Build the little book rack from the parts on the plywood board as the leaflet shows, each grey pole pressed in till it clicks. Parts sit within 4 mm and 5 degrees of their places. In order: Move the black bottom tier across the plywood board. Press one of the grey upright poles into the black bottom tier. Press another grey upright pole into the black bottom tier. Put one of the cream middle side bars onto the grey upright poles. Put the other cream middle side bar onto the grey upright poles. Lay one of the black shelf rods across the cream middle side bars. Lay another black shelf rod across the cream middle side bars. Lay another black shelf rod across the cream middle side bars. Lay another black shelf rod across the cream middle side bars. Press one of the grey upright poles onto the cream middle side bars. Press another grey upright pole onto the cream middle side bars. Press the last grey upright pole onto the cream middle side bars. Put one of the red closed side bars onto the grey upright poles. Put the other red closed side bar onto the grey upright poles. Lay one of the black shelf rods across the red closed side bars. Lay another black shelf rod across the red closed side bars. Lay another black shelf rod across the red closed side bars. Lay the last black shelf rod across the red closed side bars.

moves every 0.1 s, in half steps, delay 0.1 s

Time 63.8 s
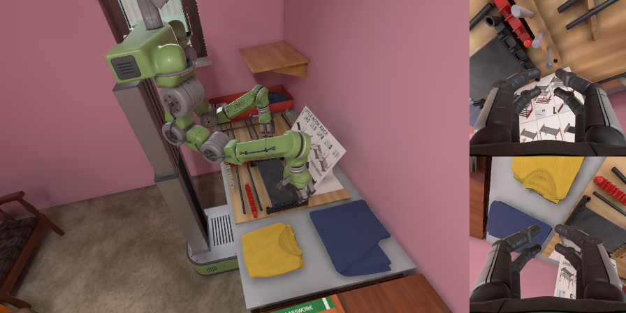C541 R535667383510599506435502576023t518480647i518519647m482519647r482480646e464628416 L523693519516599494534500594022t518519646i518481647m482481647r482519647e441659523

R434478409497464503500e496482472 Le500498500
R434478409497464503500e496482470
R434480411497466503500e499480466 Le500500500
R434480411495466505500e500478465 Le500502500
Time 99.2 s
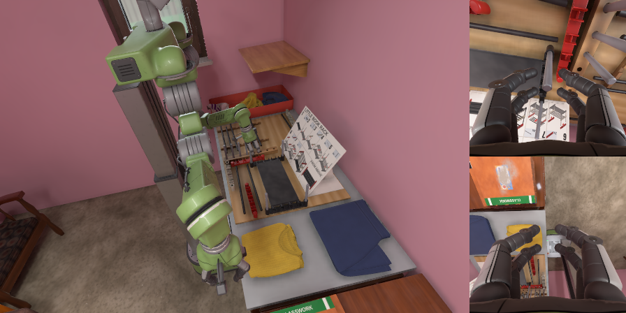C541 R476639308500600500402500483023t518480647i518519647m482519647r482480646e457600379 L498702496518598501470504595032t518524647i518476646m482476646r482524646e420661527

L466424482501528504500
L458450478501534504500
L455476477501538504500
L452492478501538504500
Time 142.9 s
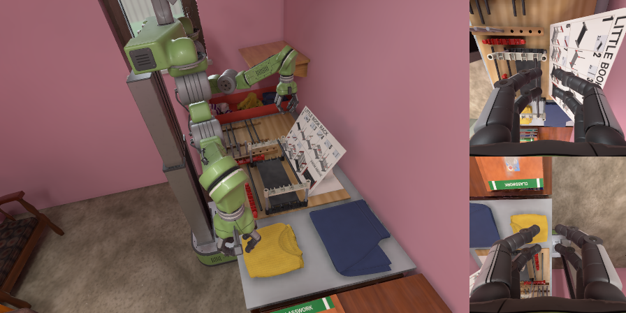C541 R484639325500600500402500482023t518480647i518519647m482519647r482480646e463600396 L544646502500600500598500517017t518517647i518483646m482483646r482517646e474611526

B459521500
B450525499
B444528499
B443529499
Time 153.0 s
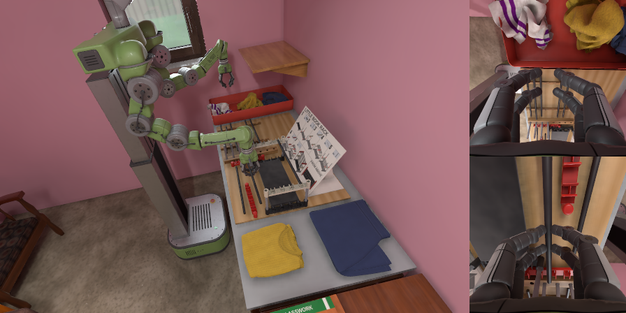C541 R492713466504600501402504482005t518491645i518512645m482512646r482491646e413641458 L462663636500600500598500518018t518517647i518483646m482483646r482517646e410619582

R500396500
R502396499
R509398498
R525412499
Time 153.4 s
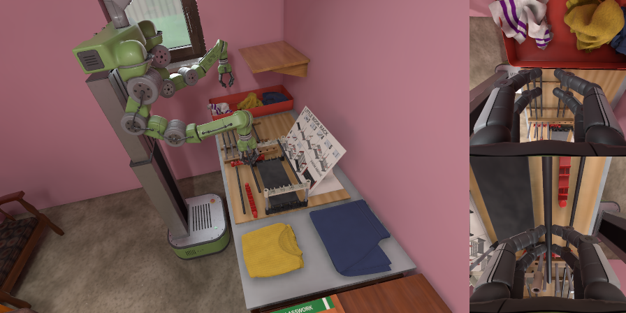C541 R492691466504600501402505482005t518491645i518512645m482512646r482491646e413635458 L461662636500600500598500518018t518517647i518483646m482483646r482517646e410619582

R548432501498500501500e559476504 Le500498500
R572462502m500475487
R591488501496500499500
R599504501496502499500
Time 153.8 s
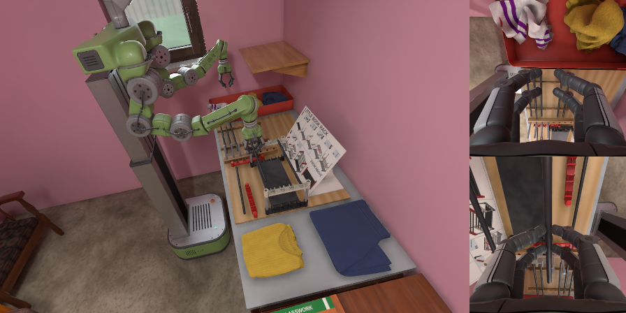C541 R501677466504600500402504482005t518491645i518512645m482512646r482491646e424629459 L461662636500600500598500518018t518517647i518483646m482483646r482517646e410619582

R599510503
R587516502497500497500
R568520501
R542528499
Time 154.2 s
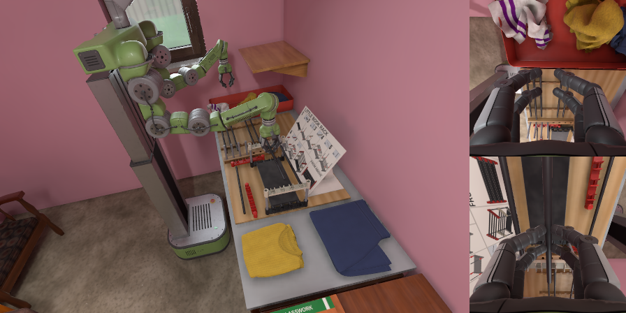C541 R520679467503600498402503482005t518491645i518512645m482511646r482491646e443626461 L462663636500600500598500518018t518517647i518483646m482483646r482517646e410619582

R519530499
R505522497
hold
hold
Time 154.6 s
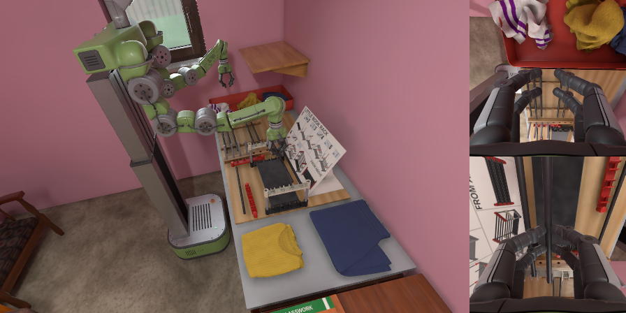C541 R528685467504600497402504482005t518491645i518512645m482512646r482491646e448627462 L461662636500600500598500518018t518517647i518483646m482483646r482517646e410619582

hold
R497508497
R497516497500502500500
R496518499
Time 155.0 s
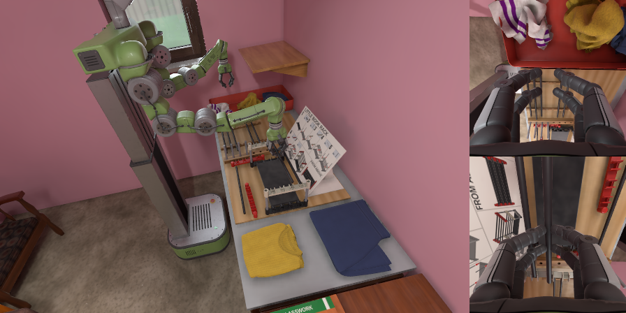C541 R528685467505600497402504482005t518491645i518512645m482512646r482491646e448627462 L461662636500600500598500518018t518517647i518483646m482483646r482517646e410619582

R498512501
R495508505
R496504505
R497504503501500498500
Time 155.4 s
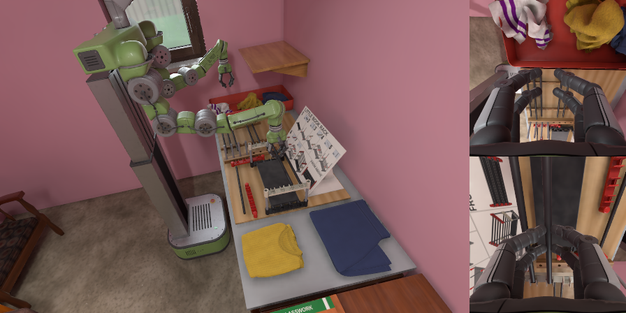C541 R528689468504600497402504483005t518491645i518512645m482512646r482491646e448629462 L462662636500600500598500518018t518517647i518483646m482483646r482517646e410619582

R498506499502500499500
R499512498506500502500t500508496i500484492m500482491r500518490
R499518496506500502500t500504498i500490496m500489495r500510495
R499520496t500500501i500497499m500496499r500503499
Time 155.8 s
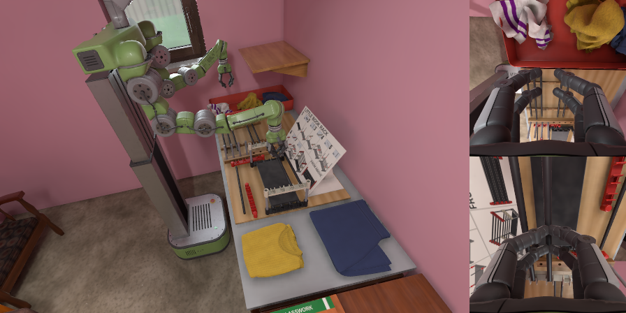C541 R528688468505600499402505483000t518496643i518507644m482507644r482496644e448629462 L461662636500600500598500518018t518517647i518483646m482483646r482517646e410619582

R501502498t500499501i500498500m500497500r500502500
hold
R502502499
hold
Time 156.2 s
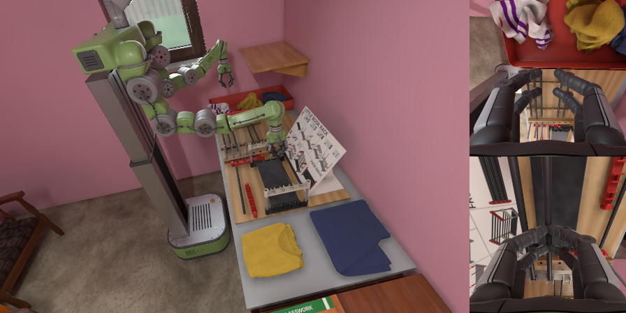C541 R528688468505600500402505483000t518494645i518508645m482509645r482495645e448629461 L461663636500600500598500518018t518517647i518483646m482483646r482517646e410619582

hold
R499484498
R494468498t500499500i500499499m500498499r500501499
R478466498t500494501i500504501m500503501r500495501
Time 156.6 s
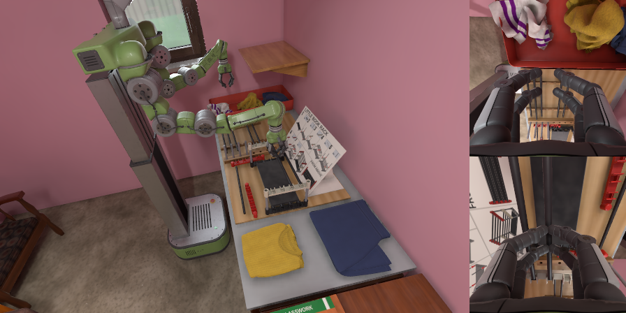C541 R528687468504600500402504483000t518494645i518508645m482508645r482495645e448629461 L461662636500600500598500518018t518517647i518483646m482483646r482517646e410619582

R455478497t500490502i500509502m500508502r500489502
R429498494t500491501i500509502m500509501r500489502
R410516493500502500500
R402532493t500498500m500503500
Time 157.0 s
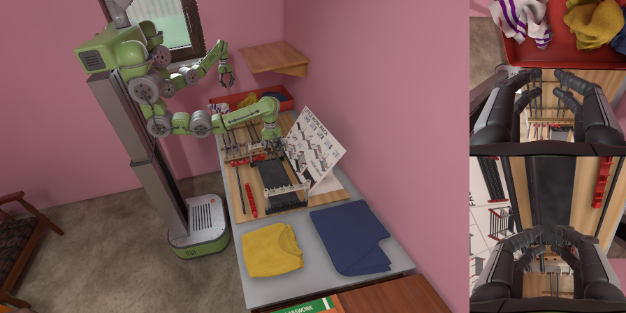C541 R520683468505600500402505483013t518485647i518514646m482514646r482486646e440630461 L462663636500600500598500518018t518517647i518483646m482483646r482517646e410619582

R404538493501502502500
R407546492
R411552491
R413562490499502502500
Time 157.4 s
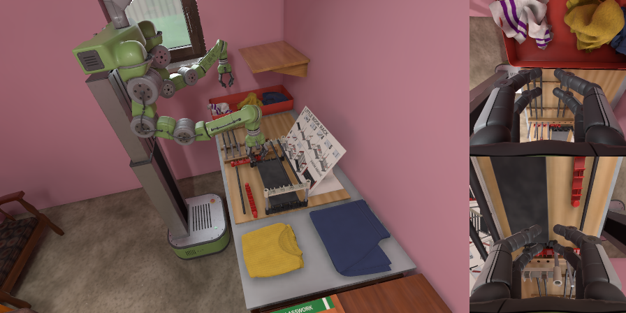C541 R500690466505600501401505485018t518483647i518517646m482517646r482483647e421637459 L461662636500600500598500518018t518517647i518483646m482483646r482517646e410619582

R417566491
R424570491499502502500
R432572491499502502500
R443570494
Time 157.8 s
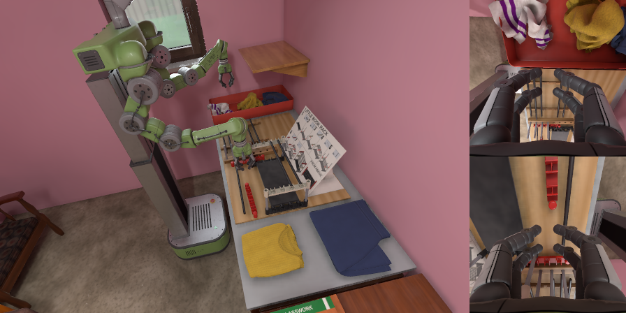C541 R483704465504600500401504486018t518483647i518517646m482517646r482483647e404642458 L461662636500600500598500518018t518517647i518483646m482483646r482517646e410619582

R457564496502502501500
R474552497
R485540496
R493522496
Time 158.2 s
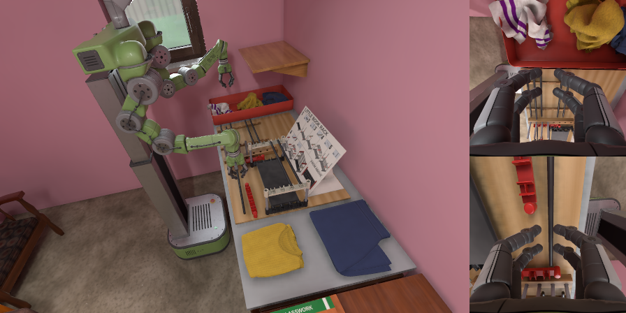C541 R474717464503600501401503487018t518483647i518517646m482517646r482483647e396645457 L461662636500600500598500518018t518517647i518483646m482483646r482517646e410619582

R496508499
hold
hold
R499508498t500503500i500498500m500498500r500503500
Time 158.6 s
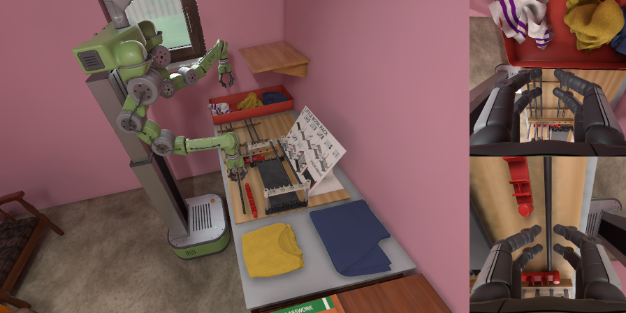C541 R474720464504600501401504487018t518483647i518517646m482517646r482483647e395646457 L461662636500600500598500518018t518517647i518483646m482483646r482517646e410619582

R499518498t500503499i500496499m500496499r500505498
R498528499t500509497i500487496m500488496r500514495
R498532499498500499500t500501499i500498499m500498499r500503499
R499530498t500506498i500491497m500491497r500509497
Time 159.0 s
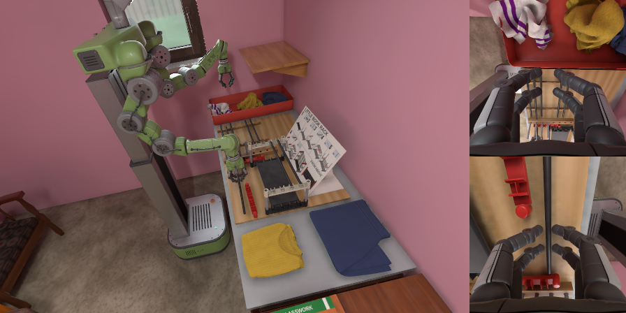C541 R474724464503600501401503487009t518487645i518512645m482513645r482489645e396647457 L461662636500600500598500518018t518517647i518483646m482483646r482517646e410619582

R499526498500500500500t500496502i500505503m500505503r500493503
R499518498i500505502
R496516499i500506503m500506503r500492503
R498510499i500504501m500503501r500496501
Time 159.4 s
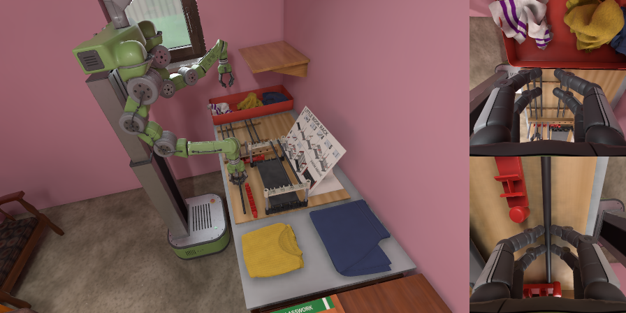C541 R474728464503600500401503487006t518488645i518510645m482511645r482490645e397648457 L461662636500600500598500518018t518517647i518483646m482483646r482517646e410619582

Rm500503501r500499500
Ri500504501
hold
Rt500503500i500500501m500500501r500502500
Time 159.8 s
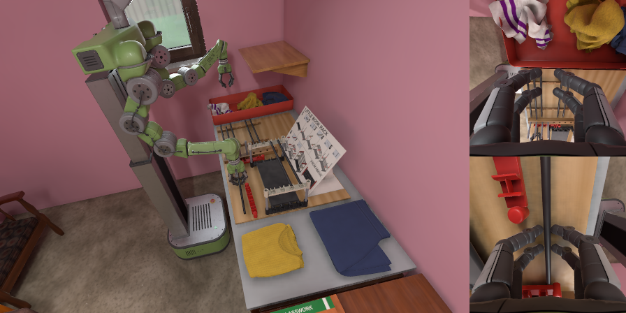C541 R474729464503600500401503487012t518485647i518513646m482513646r482486646e397649457 L461662636500600500598500518018t518517647i518483646m482483646r482517646e410619582

Rt500505500i500497501m500497501r500505500
Rt500505500
Rt500501500i500496501m500496501r500505500
Rt500504498i500496498m500496498r500505498
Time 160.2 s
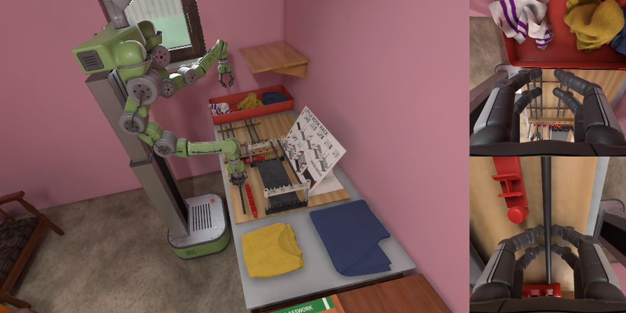C541 R474729464503600500401503487009t518488647i518513646m482513646r482488647e397648457 L461662636500600500598500518018t518517647i518483646m482483646r482517646e410619582

Rt500511495i500486494m500486494r500515493
Rt500518491i500477488m500478488r500524487
Rt500518491i500475488m500476488r500525487
R499506498i500476488m500476488
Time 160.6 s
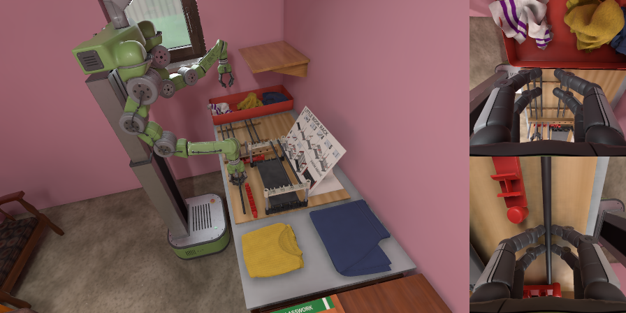C541 R473729464503600500401503487006t518490646i518512646m482512646r482490646e397649457 L461662636500600500598500518018t518517647i518483646m482483646r482517646e410619582

R499492498r500523488
R499476498
R501460498e496482499 Le500502500
R498460499
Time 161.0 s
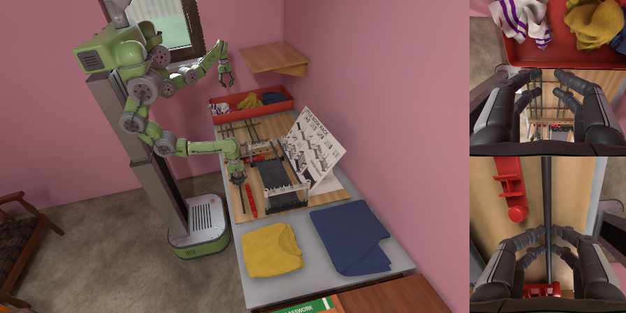C541 R474727464503600500401503487005t518490646i518511645m482511645r482490646e396648457 L462663636500600500598500518018t518517647i518483646m482483646r482517646e410619582

R498472499
hold
hold
hold
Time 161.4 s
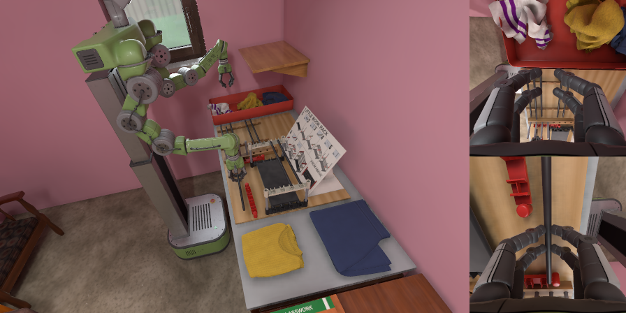C541 R473722464504600500401504487005t518490646i518511645m482511645r482490646e396646457 L461662636500600500598500518018t518517647i518483646m482483646r482517646e410619582

R498470499
R498438499
R502410499
R507398498
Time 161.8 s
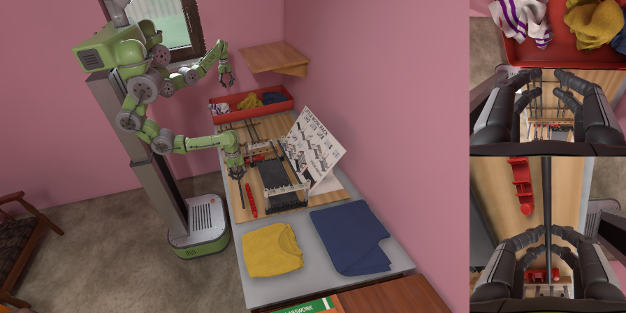C541 R474716464504600500401504487005t518490646i518511645m482511645r482490646e395644457 L462663636500600500598500518018t518517647i518483646m482483646r482517646e410619582

R520390497
R532390497
R551400496498498501500
R568412495
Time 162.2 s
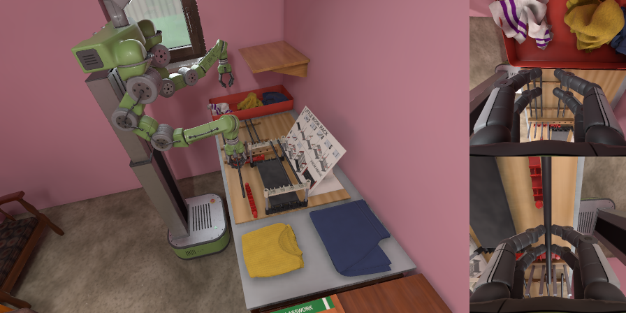C541 R476697464504600500401504487005t518490646i518511645m482511645r482490646e398638457 L461662636500600500598500518018t518517647i518483646m482483646r482517646e410619582

R586428498498498501500
R598444499498498499500
R607464504496496499500
R606484508496496499500
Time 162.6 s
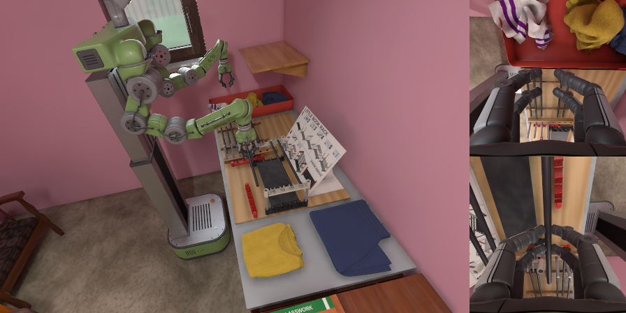C541 R495679463503600499401503485005t518490646i518511645m482511645r482490646e417632459 L462662636500600500598500518018t518517647i518483646m482483646r482517646e410619582

R595508511
R577526507499498498500
R546538505
R518540501
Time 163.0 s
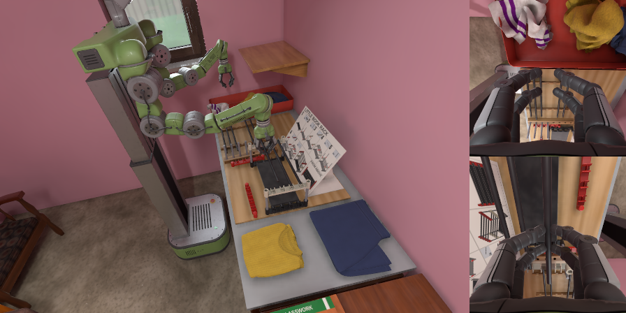C541 R515679465502600497401502483005t518490646i518511645m482511645r482490646e437629460 L462663636500600500598500518018t518517647i518483646m482483646r482517646e410619582

R502528499
hold
R496500499
hold
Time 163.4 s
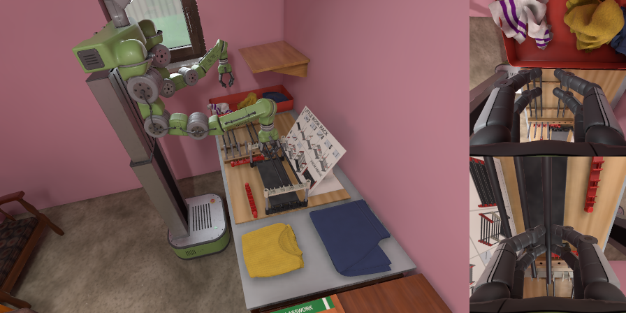C541 R518685465503600497401503483005t518490646i518511645m482511645r482490646e439631461 L461662636500600500598500518018t518517647i518483646m482483646r482517646e410619582

R498502499
R496508499499498498500
R494514498
R494516498498500499500
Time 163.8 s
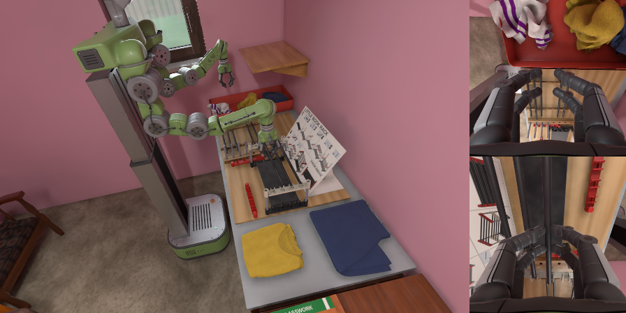C541 R517686466504600496402504483005t518490646i518511645m482511645r482490646e438631461 L462663636500600500598500518018t518517647i518483646m482483646r482517646e410619582

R496514501
R497510503
R498506506
R499504504
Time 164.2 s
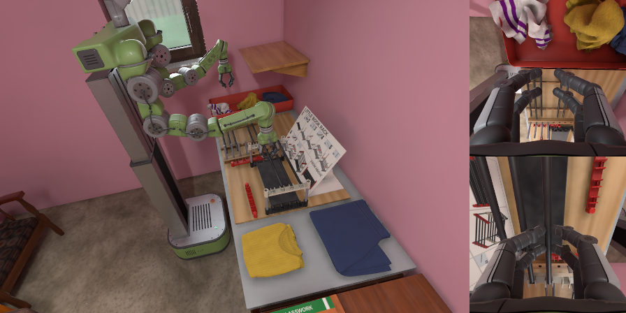C541 R517689466504600495402503483005t518490646i518511645m482511645r482490646e437633461 L461662636500600500598500518018t518517647i518483646m482483646r482517646e410619582

R498504499504500499500
R497508497506500500500
R497510495506500502500
R497506495504500501500
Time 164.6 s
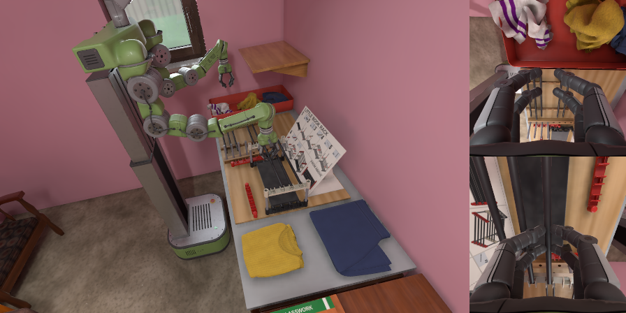C541 R517690467504600498402504483005t518490646i518511645m482511645r482490646e437634461 L462663636500600500598500518018t518517647i518483646m482483646r482517646e410619582

R499502498
hold
hold
Rt500512494i500481491m500482491r500518491
Rt500504499i500493498m500494498r500506498
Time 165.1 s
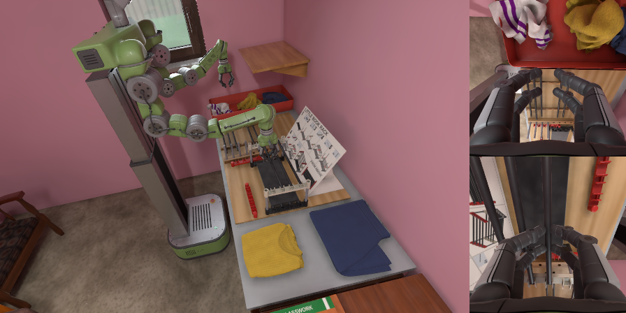C541 R517691466504600499402504483005t518490646i518511645m482511645r482490646e438634460 L461663636500600500598500518018t518517647i518483646m482483646r482517646e410619582

R498500499t500499500i500501500m500501500r500499500
R496496499t500499500i500501500m500501500r500499500
R495478503t500499500i500502500m500502500r500499500
R490458512t500498500i500502500m500502500r500498500
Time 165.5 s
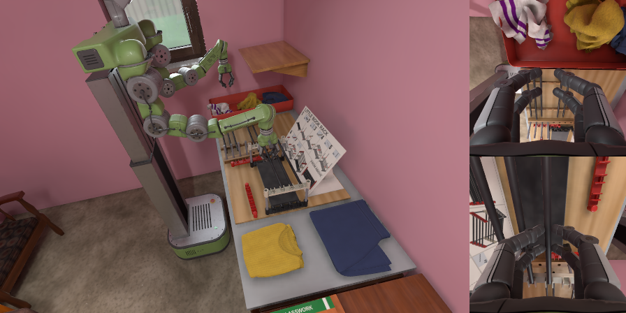C541 R517690466504600499402504483009t518488646i518513646m482513646r482488646e438634460 L461663636500600500598500518018t518517647i518483646m482483646r482517646e410619582

R474454534t500496500i500503500m500503500r500496500
R456460560t500496500r500496500
R442468579499500502500t500497500i500502501m500502501r500497500
R435474588t500498500i500502501r500498500
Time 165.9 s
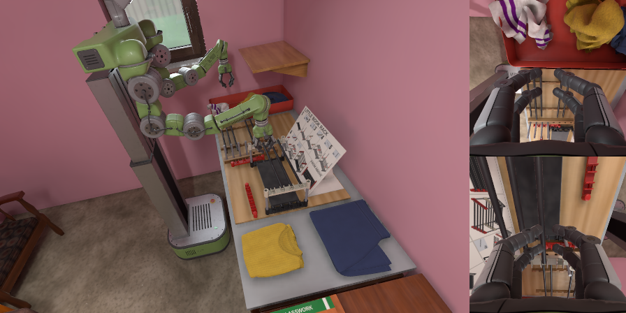C541 R512682473504600499402504483014t518485646i518515646m482515646r482485646e434632462 L462662636500600500598500518018t518517647i518483646m482483646r482517646e410619582

R434482591501500504500
R434492591m500501500
R436504592
R435518589501498502500
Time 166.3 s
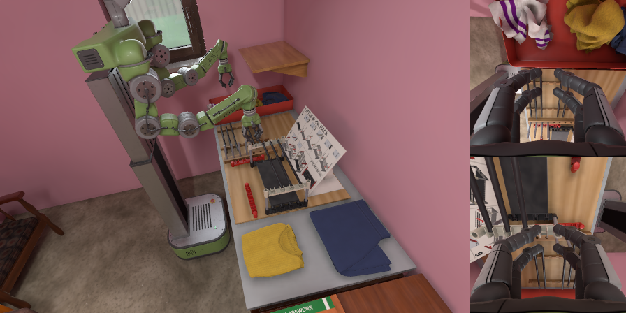C541 R497678495503600499402503483018t518483646i518517647m482517647r482483646e426632467 L461663636500600500598500518018t518517647i518483646m482483646r482517646e410619582

R435530588
R436540586
R438544586
R438544584
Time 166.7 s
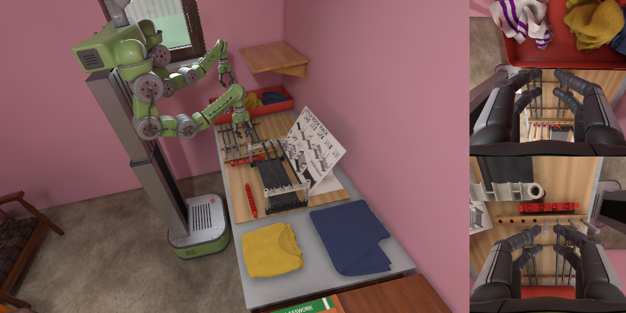C541 R484685513502600499402502482018t518483646i518517647m482517646r482483646e421636470 L461663636500600500598500518018t518517647i518483646m482483646r482517646e410619582

R438544584503500503500
R440546585
R441546583
R438546584
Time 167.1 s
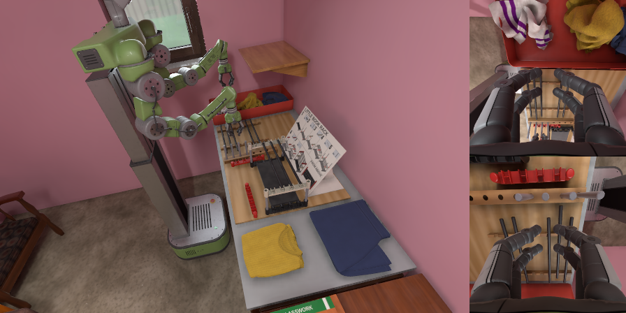C541 R472695531501600499402501482018t518483646i518517647m482517646r482483646e419641475 L461663636500600500598500518018t518517647i518483646m482483646r482517646e410619582

R438546584
R439546582
R441548581
R444548580
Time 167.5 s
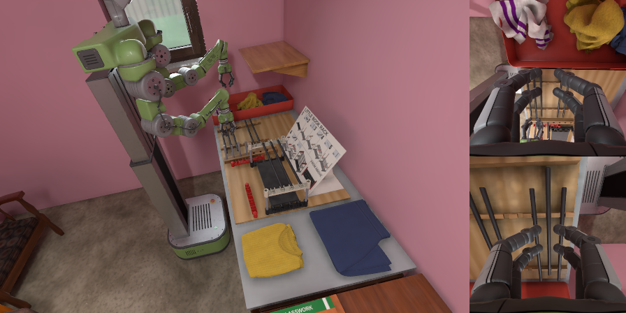C541 R459705549501600499402501482018t518483646i518517647m482517646r482483646e418643483 L461663636500600500598500518018t518517647i518483646m482483646r482517646e410619582

R448546572
R455542562
R466536544
R479528529
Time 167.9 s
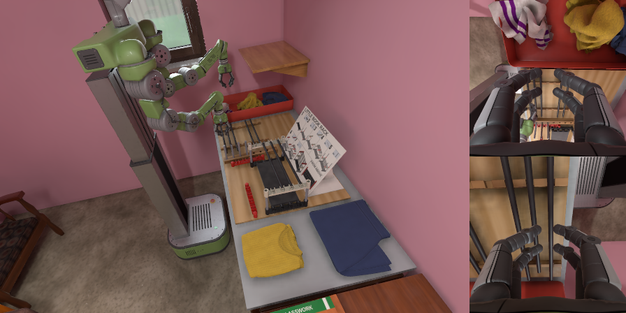C541 R449715564501600499402501482018t518483646i518517647m482517646r482483646e417644493 L461663636500600500598500518018t518517647i518483646m482483646r482517646e410619582

R490516514501500502500
hold
R501498498502500501500
hold
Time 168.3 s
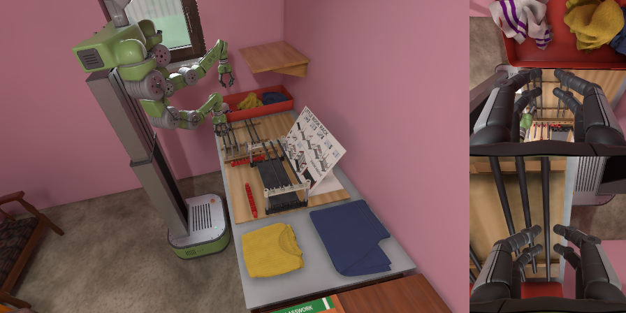C541 R447718567500600499402500482018t518483646i518517647m482517646r482483646e417643496 L461663636500600500598500518018t518517647i518483646m482483646r482517646e410619582

R499502498
R500518500502500499500
R502536499
R502542499
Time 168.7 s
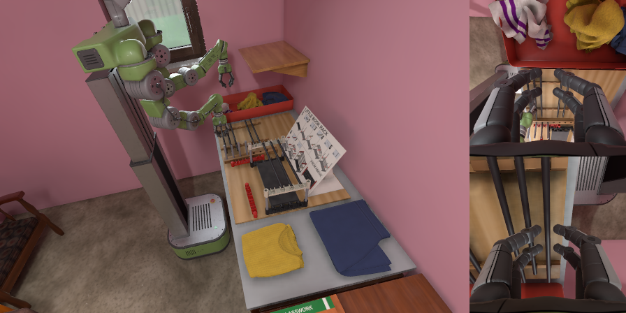C541 R447720567500600500402500482018t518483646i518517647m482517646r482483646e417644496 L461663636500600500598500518018t518517647i518483646m482483646r482517646e410619582

R501536498
R499520498
hold
hold
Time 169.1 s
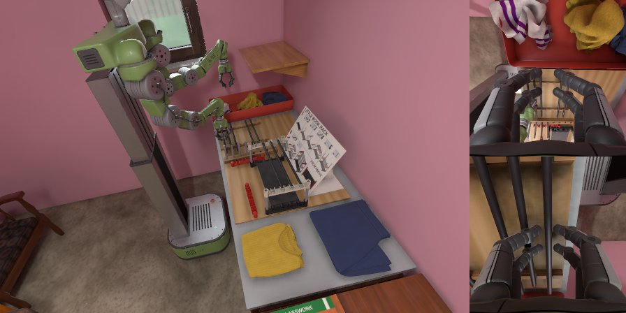C541 R447727567500600500402500482018t518483646i518517647m482517646r482483646e418644497 L462663636500600500598500518018t518517647i518483646m482483646r482517646e410619582

R499498498
hold
hold
R501498498
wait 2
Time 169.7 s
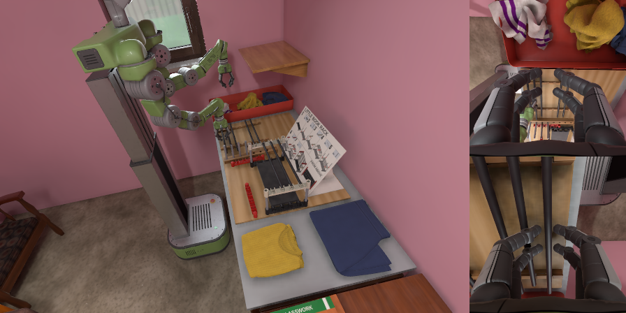C541 R447727567500600501402500482018t518483646i518517647m482517646r482483646e418645497 L461663636500600500598500518018t518517647i518483646m482483646r482517646e410619582

hold
R499498496t500505500i500495500m500495500r500504500
hold
R499498496t500505500i500494500m500495500r500504500
R499498496t500505500i500499499m500500499r500504500
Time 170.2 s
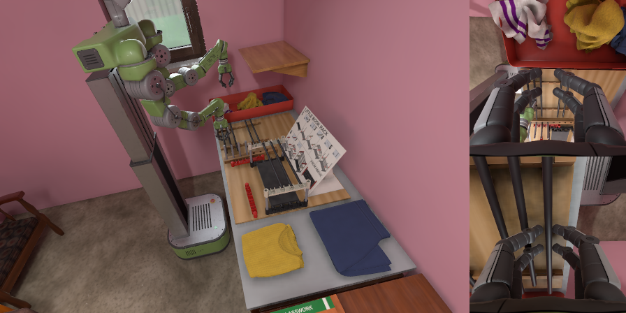C541 R447727566500600501402500482012t518487647i518515647m482515647r482486646e418645497 L461663636500600500598500518018t518517647i518483646m482483646r482517646e410619582

Rt500505500i500500499m500501500r500504500
R500496494t500499500r500505500
R499476496r500505500
R499450498t500504499i500496499m500496499r500503499
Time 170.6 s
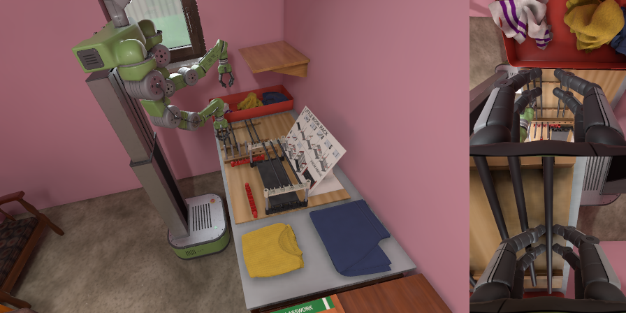C541 R448726566500600501402500482010t518490647i518516647m482516647r482489647e418645496 L461663636500600500598500518018t518517647i518483646m482483646r482517646e410619582

R501420496t500510497i500489496m500489496r500509496
R503402490t500514494i500483492m500482492r500515492
R511396476t500500501i500500501m500500501r500500501
R520400460t500500502i500500502m500500502r500500502
